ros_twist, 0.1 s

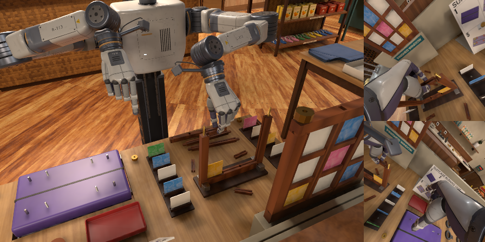R 523 -210 347, 0 0 -100, 100 0 0, 72, tips 15 -12 123, 15 105 124, 6 43 74, -10 40 66, -22 39 60. L 632 13 253, 0 1 -100, -100 -4 0, 3, tips 15 -34 124, 16 -57 125, 7 -45 63, -10 -42 56, -22 -41 51. Base. Camera 1133 -299 719, -74 29 -60, 39 92 -3

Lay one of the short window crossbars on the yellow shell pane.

right_twist: {linear: {x: 0.000, y: 0.000, z: 0.000}, angular: {x: 0.00, y: 0.00, z: 0.00}}
right_gripper: {position: 0.071}
right_thumb: {thumb_x: 0.000, thumb_y: 0.000, thumb_z: 0.000}
right_index: {index_x: 0.000, index_y: 0.000, index_z: 0.000}
right_middle: {middle_x: 0.000, middle_y: 0.000, middle_z: 0.000}
right_ring: {ring_x: 0.000, ring_y: 0.000, ring_z: 0.000}
right_little: {little_x: 0.000, little_y: 0.000, little_z: 0.000}
left_twist: {linear: {x: 0.000, y: -0.003, z: -0.169}, angular: {x: 0.00, y: 0.00, z: 0.00}}
left_gripper: {position: 0.000}
left_thumb: {thumb_x: 0.000, thumb_y: 0.000, thumb_z: 0.000}
left_index: {index_x: 0.000, index_y: 0.000, index_z: 0.000}
left_middle: {middle_x: 0.000, middle_y: 0.000, middle_z: 0.000}
left_ring: {ring_x: 0.000, ring_y: 0.000, ring_z: 0.000}
left_little: {little_x: 0.000, little_y: 0.000, little_z: 0.000}
cmd_vel: {linear: {x: 0.000, y: 0.000}, angular: {z: 0.00}}
